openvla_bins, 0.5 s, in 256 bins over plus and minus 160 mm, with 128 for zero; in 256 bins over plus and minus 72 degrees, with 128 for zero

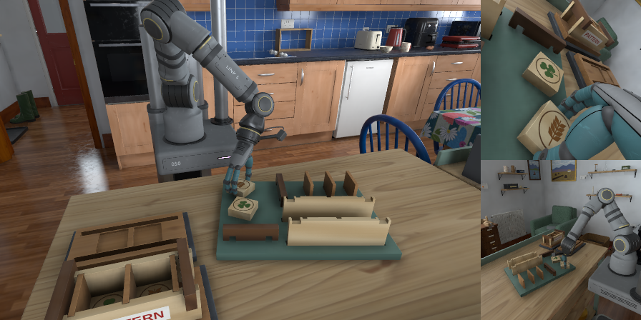R 0 66 774, 0 89 45, -57 37 -73, 53, tips 13 5 105, 18 72 105, 4 71 105. Base. Camera 444, 0 -89 -45

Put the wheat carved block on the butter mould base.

129 127 127 128 128 128 115 129 140 126 127 118 127 128 124 127 128 128 128
